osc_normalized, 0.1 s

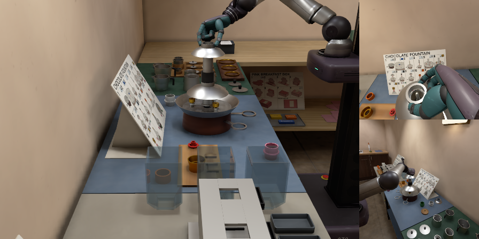R 627 210 338, 21 66 -72, 96 -28 3, 29, tips 16 16 124, 14 75 125, 6 45 63, -10 43 56, -22 42 51. Base. Camera 761 1660 642, -2 -92 -39, -100 2 -1

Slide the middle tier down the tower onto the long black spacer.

[0.000, -0.001, -0.032, 0.000, 0.000, 0.000, 0.71, 0.000, 0.000, 0.000, 0.000, 0.000, 0.000, 0.000, 0.000, 0.000, 0.000, 0.000, 0.000, 0.000, 0.000, 0.000, 0.000, 0.000, 0.000]
